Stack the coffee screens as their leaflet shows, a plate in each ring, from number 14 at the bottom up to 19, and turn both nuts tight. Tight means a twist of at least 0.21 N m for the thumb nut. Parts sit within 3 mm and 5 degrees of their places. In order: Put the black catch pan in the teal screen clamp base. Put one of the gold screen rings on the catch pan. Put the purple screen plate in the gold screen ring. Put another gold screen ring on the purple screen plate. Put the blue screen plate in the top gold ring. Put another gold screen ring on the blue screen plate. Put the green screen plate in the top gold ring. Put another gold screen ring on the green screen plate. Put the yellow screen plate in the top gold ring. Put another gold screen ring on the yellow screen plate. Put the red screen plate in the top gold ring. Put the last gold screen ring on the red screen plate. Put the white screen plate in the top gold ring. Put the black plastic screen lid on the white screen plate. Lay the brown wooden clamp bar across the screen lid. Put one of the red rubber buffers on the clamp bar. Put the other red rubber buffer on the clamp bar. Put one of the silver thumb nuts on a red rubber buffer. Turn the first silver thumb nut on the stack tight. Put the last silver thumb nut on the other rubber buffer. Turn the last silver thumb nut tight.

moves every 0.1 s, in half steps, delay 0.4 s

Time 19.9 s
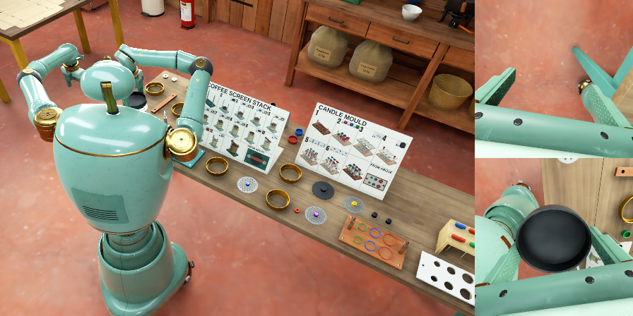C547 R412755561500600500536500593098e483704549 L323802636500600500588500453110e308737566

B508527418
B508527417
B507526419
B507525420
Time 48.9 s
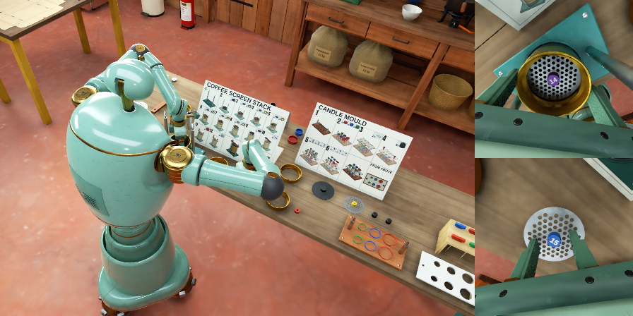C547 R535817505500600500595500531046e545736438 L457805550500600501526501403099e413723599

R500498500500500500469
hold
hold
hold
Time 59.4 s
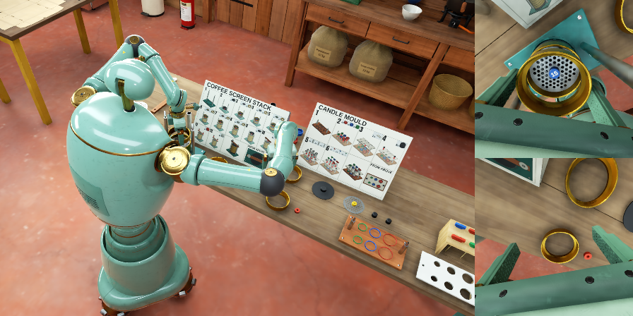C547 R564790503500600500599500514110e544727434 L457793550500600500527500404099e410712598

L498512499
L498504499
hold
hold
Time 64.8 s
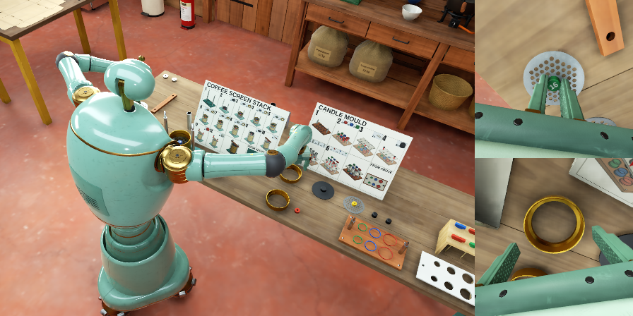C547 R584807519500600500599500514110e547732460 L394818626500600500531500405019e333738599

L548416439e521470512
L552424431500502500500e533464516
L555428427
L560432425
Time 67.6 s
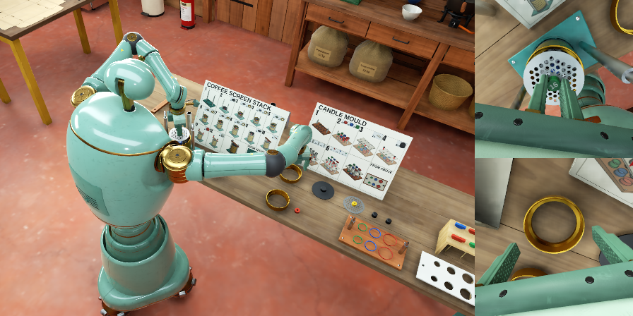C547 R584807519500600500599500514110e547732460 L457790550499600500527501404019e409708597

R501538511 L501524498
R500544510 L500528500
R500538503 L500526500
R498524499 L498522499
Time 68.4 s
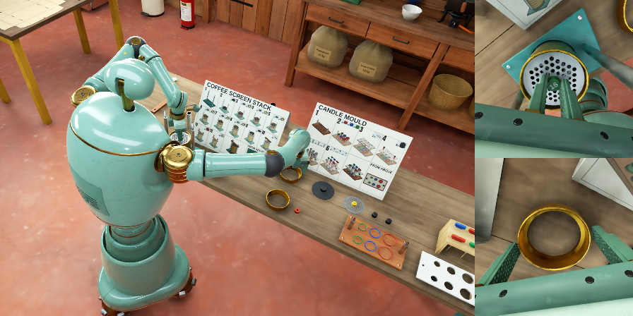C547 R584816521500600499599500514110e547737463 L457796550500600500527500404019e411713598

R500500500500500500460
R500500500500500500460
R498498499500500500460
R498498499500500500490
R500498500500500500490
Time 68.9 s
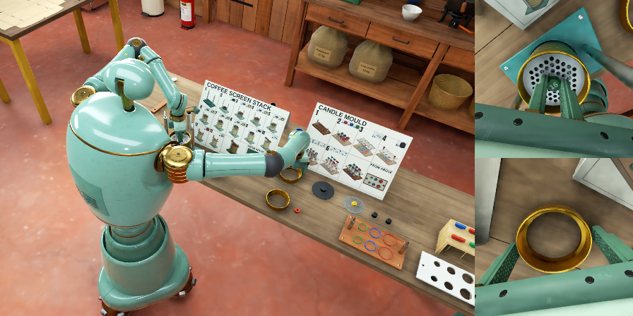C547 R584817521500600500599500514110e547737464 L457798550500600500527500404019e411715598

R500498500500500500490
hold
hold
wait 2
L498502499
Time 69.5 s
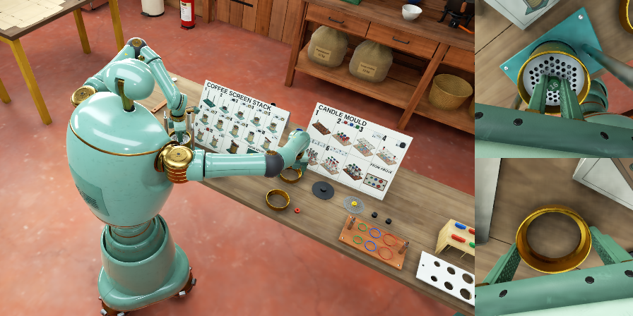C547 R584817521500600500599500514099e547737464 L457798550500600500527500404019e411715598

L498500499500500500521
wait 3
R498494499 L499494502
R498468499 L499472502
R500438500 L499444502
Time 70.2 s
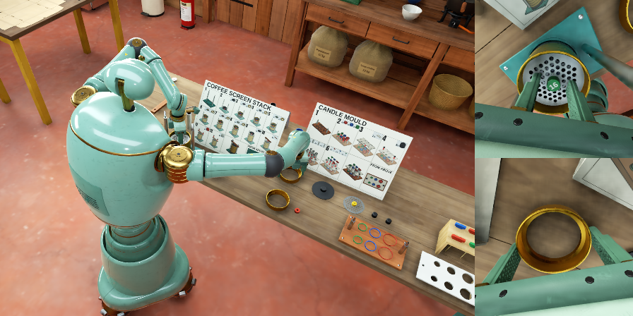C547 R584817521500600500599500514099e547737464 L457798550500600500527500404040e411715598

R498408499 L498416506500498500500
R498392499500500500500 L498398516500496500506
R498386499 L496398538502496501500
R497388500 L495410558502494501500
R490386503e491440495 L495424580500490500500
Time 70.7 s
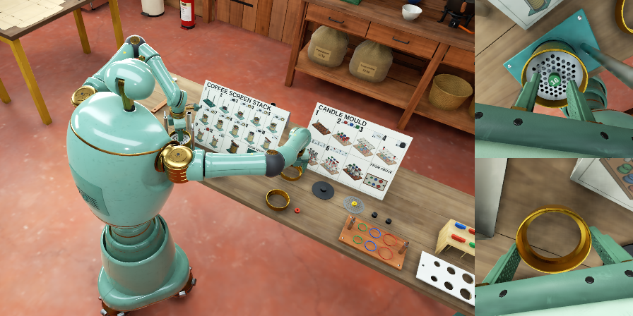C547 R584813521500600500599500514099e547734462 L457794550500600500527500404040e410711598

R478388505 L494440595500488500500
R457398512 L492456603502488501500
R436410516500498500500 L491466608502488501500
R415434520 L492472611502486501500
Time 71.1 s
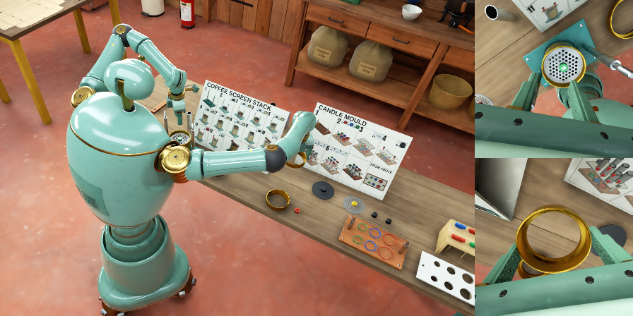C547 R584790520500600500599500514099e546724459 L456774556500600500529500404046e399699597

R400454523499498502500 L493474612502486501500
R392470524499496502500 L493474612502486501500
R389478524 L492474611502486501500
R389484524500496503500 L492472611503486500500
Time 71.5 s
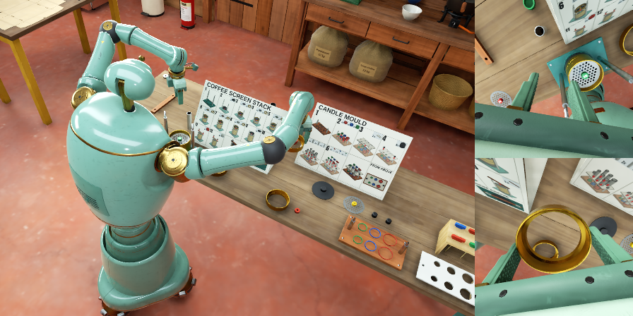C547 R575766523501600501599499515099e544713457 L455761579500600500537500407046e386698600

R386484528500496503500 L492472613503486500500
R386484528499496502500 L490474612502486501500
R388484526499496502500 L492476611502488501500
R388484526500496503500 L492474611502488501500
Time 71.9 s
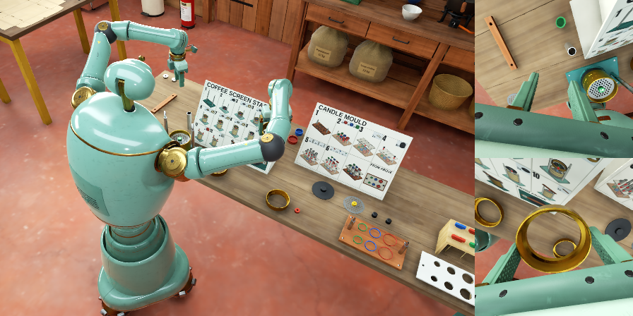C547 R557759527501600500599499517099e543708456 L453756599500600499545499411046e381700602

R388484526502496501500 L493474606503486500500
R388484526 L495478590504488501500
R385484526500496503500e477476561 L495482570504492501500e554518497
R385484526500496503500 L496490540502496501500e535518497
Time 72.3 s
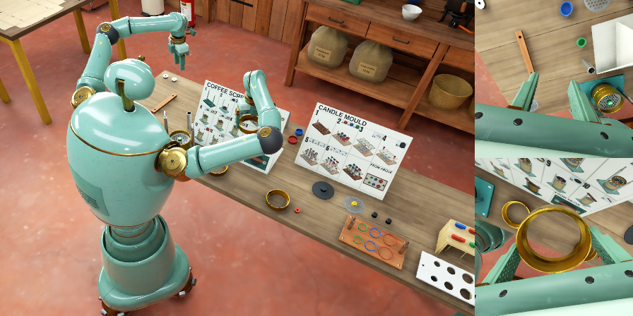C547 R530755533501600500598499519099e541705462 L451750626500600499555499416046e384702602

R385484526
R383484525499496502500
R387486523
R389492524502496501500
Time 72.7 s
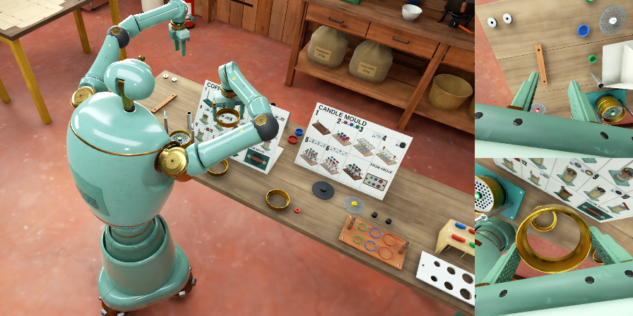C547 R507752538501600500598499522099e537701473 L450745645500600499561499421046e394705602

R389502527502496501500
R397528523500496503500
R411556519
R439584513 L500500500
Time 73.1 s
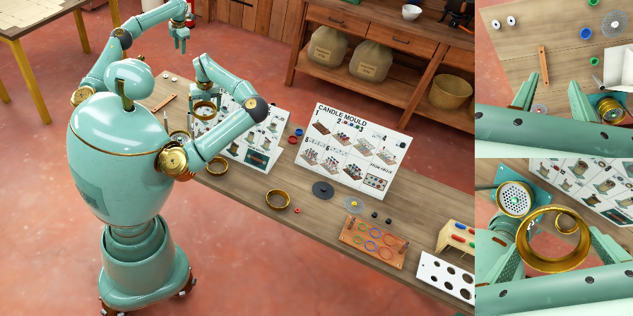C547 R486749543501600499597499524099e529696488 L449745647500600499561500421046e396706602

R464602507502498501500
R483610502
R493610499
R497596498
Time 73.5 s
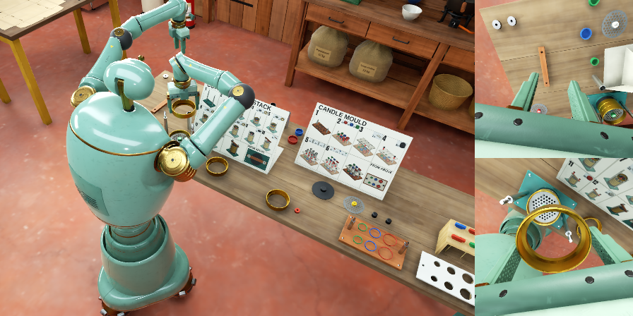C547 R464752548501600499596499526099e518697504 L449745647500600500561500421046e396706602

R497572498
R497540498
hold
hold
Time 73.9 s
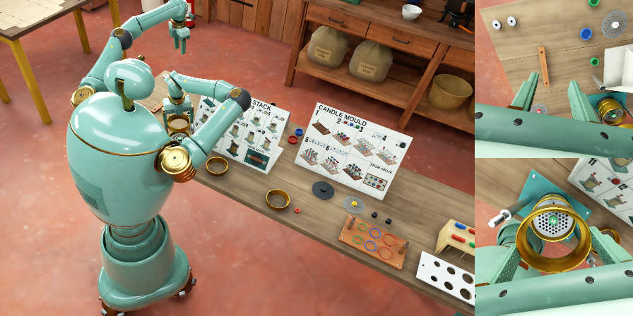C547 R457774549501600500596499527099e518709513 L450745647500600500561500421046e396707602

hold
R501516498
R501532498
R501534498
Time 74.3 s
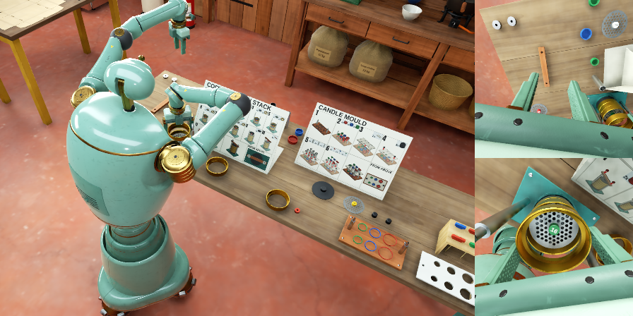C547 R457787549500600500596500527099e518715515 L450745647500600500561500421046e396707602

R500524500
R498512499
hold
hold
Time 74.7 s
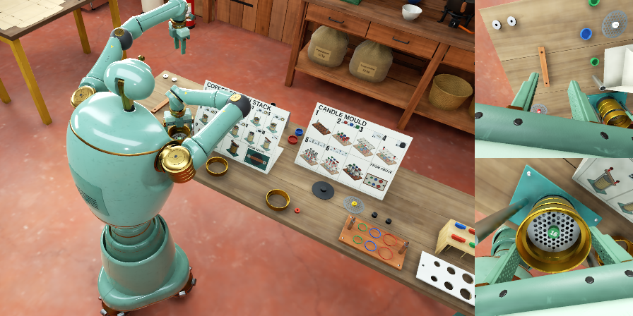C547 R457791549500600500596500527099e518717515 L449745647500600500561500421046e396707602

R498506499500500500514
hold
R500502500
hold
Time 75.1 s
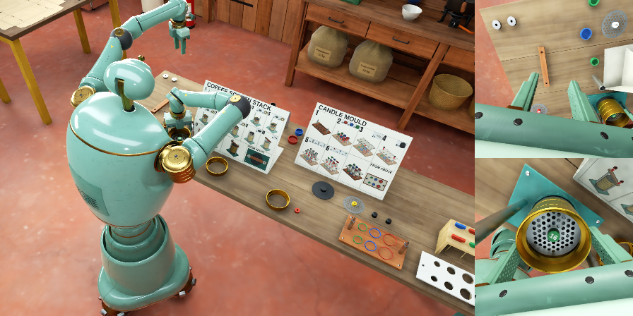C547 R457793549500600500596500527099e518719516 L450745647500600500561500421046e396707602

R501494498
R501472498
R502444497
R513420487
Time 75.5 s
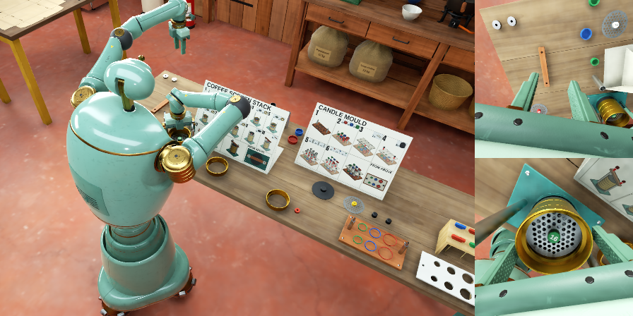C547 R457794549500600500596500527110e518720516 L449745647500600500561500421046e396707602

R525414474
R546430458
R567454444
R580484438
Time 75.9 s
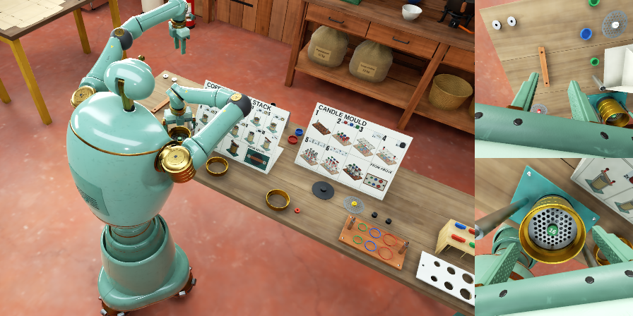C547 R458786549500600500596500527110e519716514 L449745647500600500561500421046e396707602

R586506436
R588518437498498499500
R590522441
R591522447
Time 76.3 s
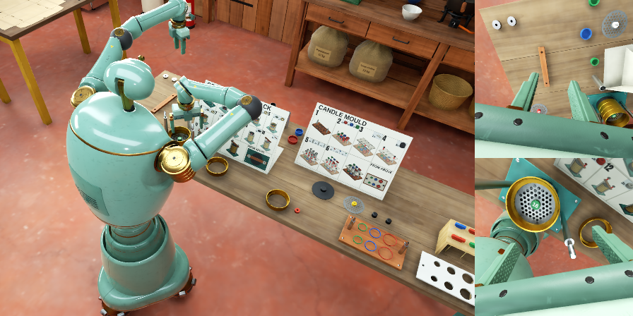C547 R469773539500600501596500527110e527707502 L449745647500600500561500421046e396707602

R592522451498498499500
R594522455
R598522457
R599522461
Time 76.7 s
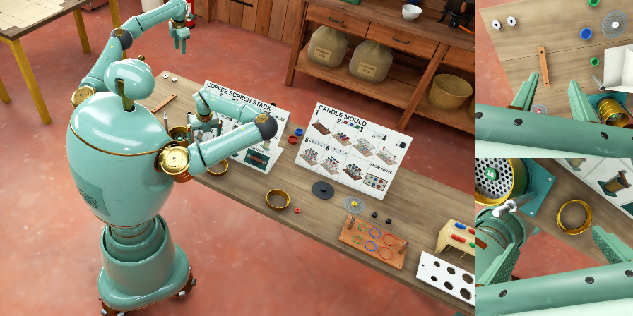C547 R488777527500600501596500528110e539710481 L450745647500600500561500421046e396707602

R600524467498498499500
R602524471
R602522474
R603522479
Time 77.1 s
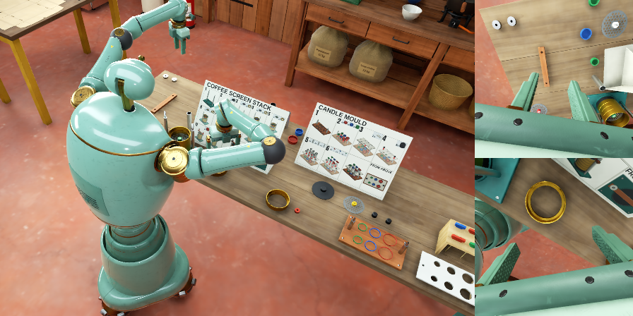C547 R509782518500600501596500529110e545715459 L449745647500600500561500421046e396707602

R605524483e494510472
R607524487498498499500
R607522490
R606522495
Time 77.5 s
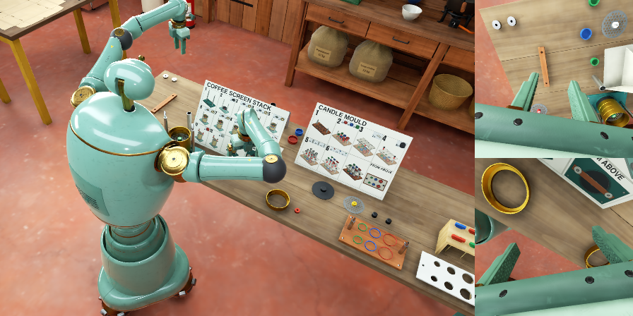C547 R530786513500600500595500530110e545721444 L450745647500600500561500421046e396707602

R602522497
R587520500
R566514501
R537506501
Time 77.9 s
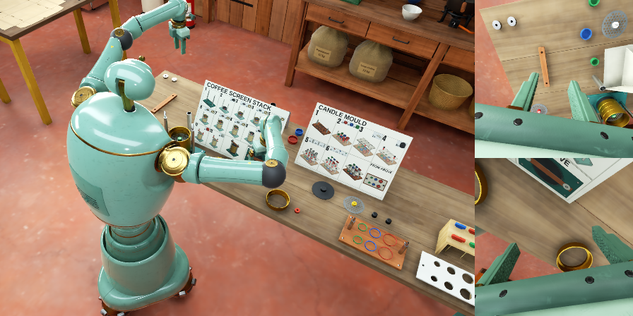C547 R553791511499600500595501531110e545723440 L450745647500600500561500421046e396707602

R513502500
hold
hold
hold
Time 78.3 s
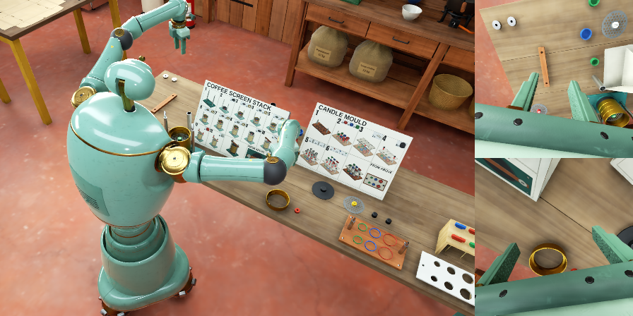C547 R569795512499600500595501531110e546724445 L450745647500600500561500421046e396707602

hold
B501498497
B503496492
B505494487
B507492481
R501500498 B509489476
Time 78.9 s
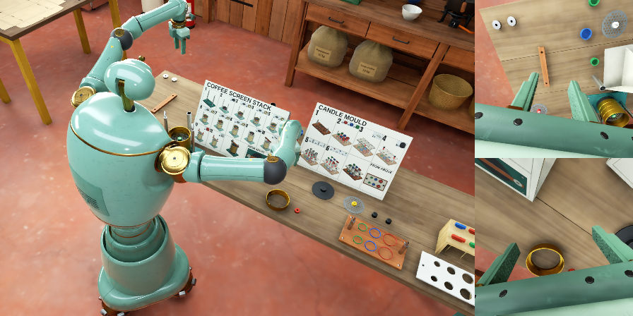C547 R570795512500600500595500531110e546725445 L450745647500600500561500421046e396707602

B510487471
B512485465
B514483460
B515480456
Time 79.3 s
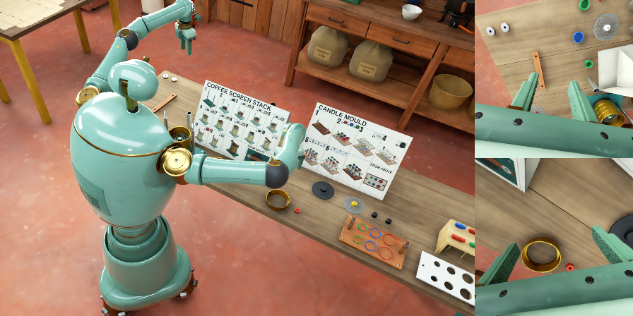C547 R573795507500600500596500528110e548725440 L457745645500600500559500419046e404707602

B517478452
B518477449
B519475445
B520474442
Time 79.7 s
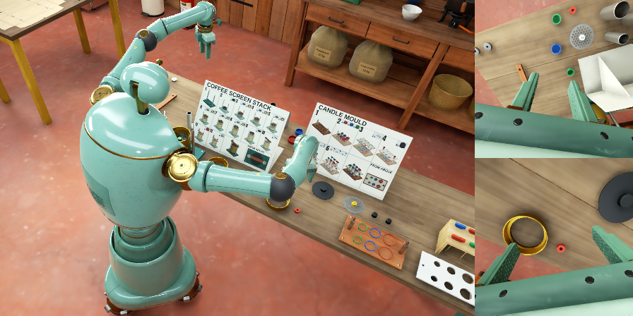C547 R584795488500600500599500517110e551725426 L484745639500600500550500413046e425707602

B520473441
B521472438
B521471438
B522470436
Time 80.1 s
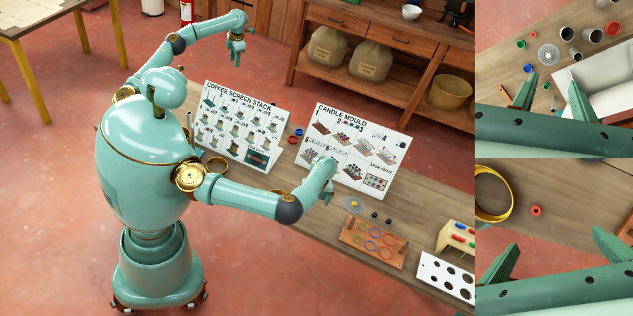C547 R596795461500600500600500502110e554725404 L520745625500600500536500407046e456707597

B522471436
B522471435
B521471437
B521472438
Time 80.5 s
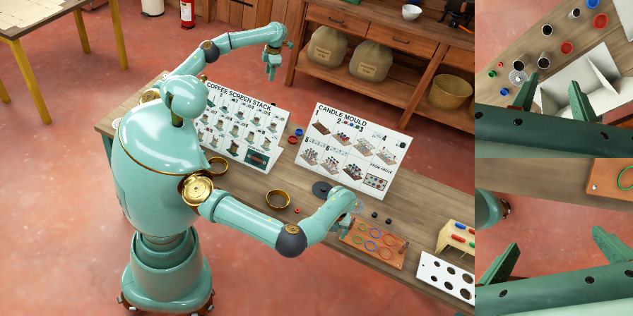C547 R605795426500600500599500484110e554725378 L560745601500600500518500402046e492707585

B521473440
B520474442
B519475445
B518476448
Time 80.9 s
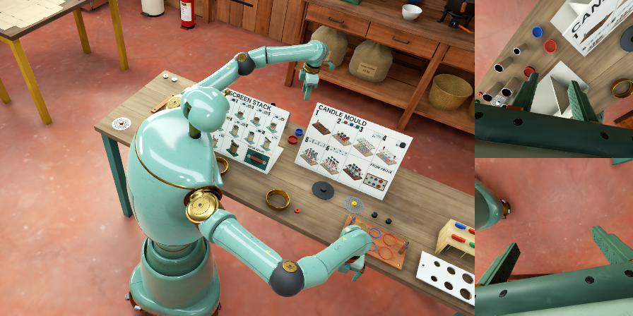C547 R608795393500600500595500467110e548725351 L593745573499600500502500400046e527707566

B517478451
B515480455
B514482460
B513484464
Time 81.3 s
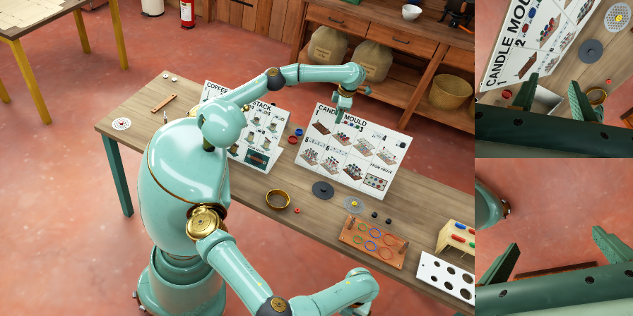C547 R603795354500600500586500450110e538725328 L624745534499600500482500402046e555707543

B511486469
B509488474
B507491480
B505494486
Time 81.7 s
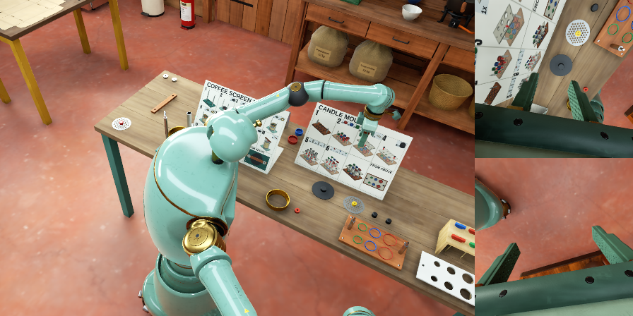C547 R596795328500600500579500438110e527725311 L641745503500600500469500405046e573707523

B503496491
hold
hold
hold
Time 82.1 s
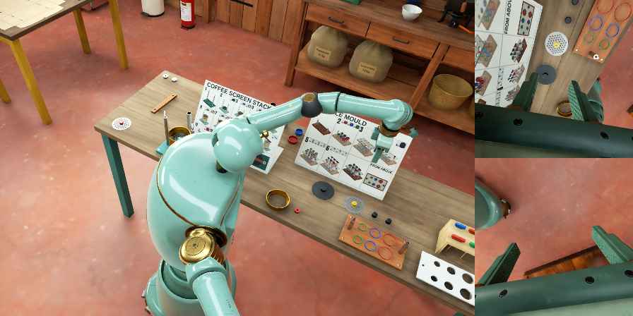C547 R590795313500600500573500432110e520725302 L648745484500600500461500408046e583707509

hold
hold
hold
hold
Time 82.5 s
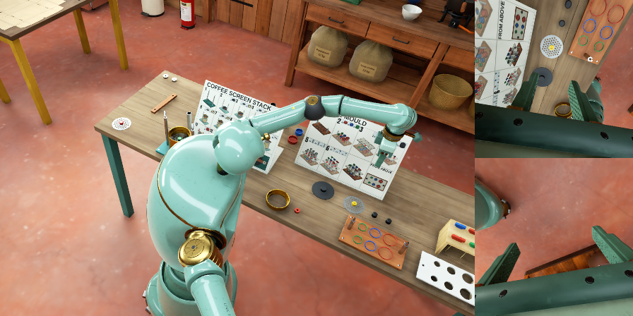C547 R588795310500600500572500431110e518725300 L650745481500600500460500408046e585707506

L499530502
L499562504
L501590506
L498604506498500499500
L498612506
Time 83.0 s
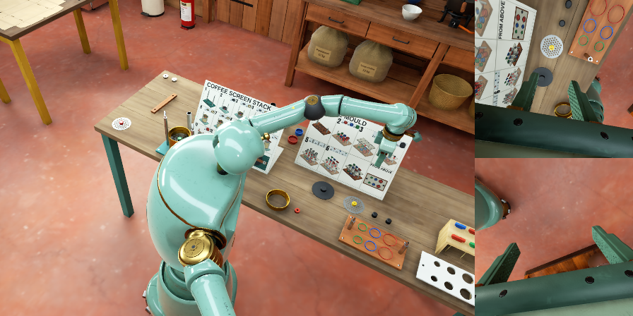C547 R588795311500600500572500431110e519725300 L650745481500600500460500408046e584707506

L498608506
L498610506
L499612504e504550511
L499610504e503548505
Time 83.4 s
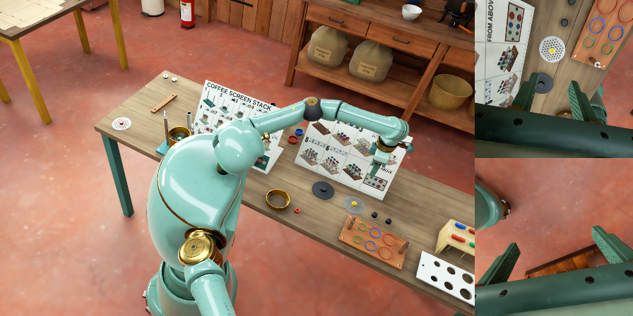C547 R588795311500600500572500431110e519725300 L650763482500600500460500408046e586715514

L499606504e504552501
L498594506e503548500
L499570504
L499536502498498499500
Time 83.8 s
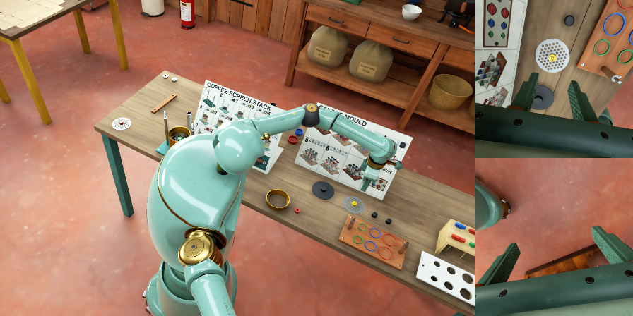C547 R588795311500600500572500431110e519725300 L649787483500600500460500408046e587727518

L497510500
hold
hold
L503520500
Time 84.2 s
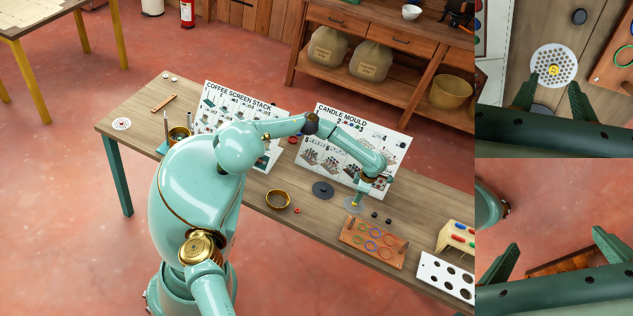C547 R588795311500600500572500431110e518725300 L649807484500600500461500408046e587736517

L504540498
L501546498
L500534500
L500522500
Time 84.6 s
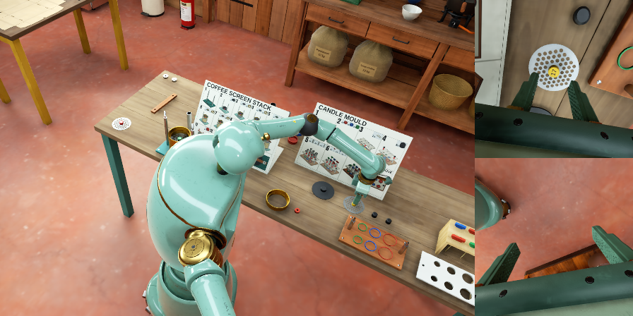C547 R588795311500600500572500431110e519725300 L649809484500600500461500408046e587737518

L500510500
hold
hold
L499498502500500500460
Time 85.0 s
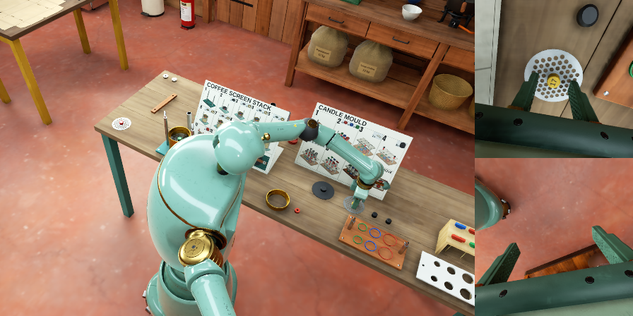C547 R588795311500600500572500431110e519725300 L650817484500600500461500408046e588742515

L499498502500500500460
L500500500500500500469
hold
hold
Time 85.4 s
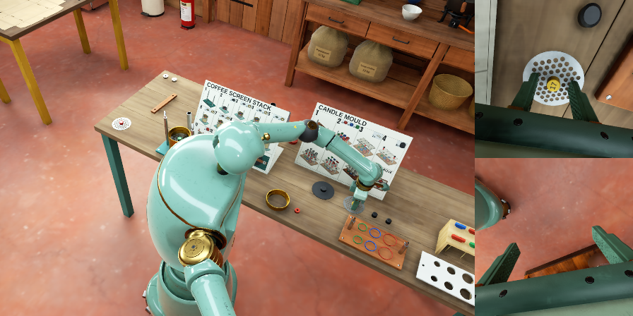C547 R588795311500600500572500431110e519725300 L650819484500600500461500408046e588743515

hold
L492470497
L486438492500502500500
L474416482500506500500
L460408471500508500500e490438525
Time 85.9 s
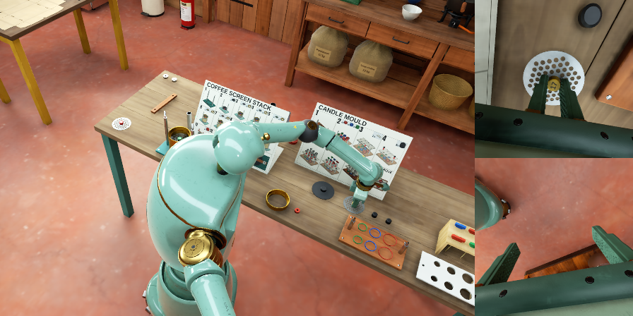C547 R588795311500600500572500431110e519725300 L650819484500600500461500408019e588743515

L448408459502510501500
L439414454500512503500
L434422451500514503500
L430426447499514502500
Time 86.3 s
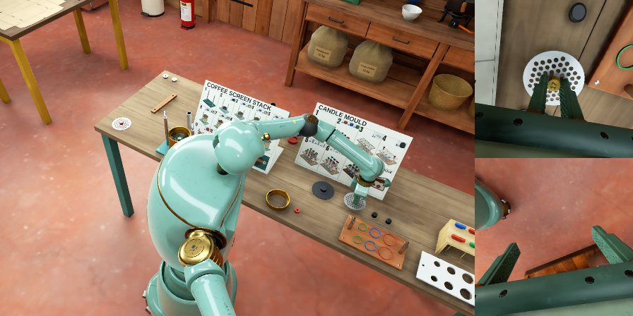C547 R588795311500600500572500431110e519725300 L647808482500600500460500409019e587737519

L427430445500514500500
L425434443502514501500
L423436442500514503500
L422438441500516503500
